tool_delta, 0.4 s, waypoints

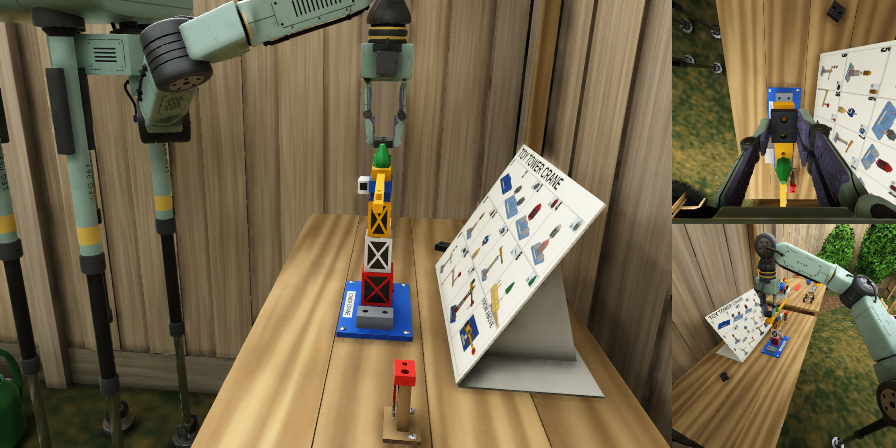R 84 137 920, 0 100 0, 99 0 -10, 31. Base. Camera 1173, 0 31 95, 100 -1 0

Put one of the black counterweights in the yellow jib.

R500500518500500501495 B500500500
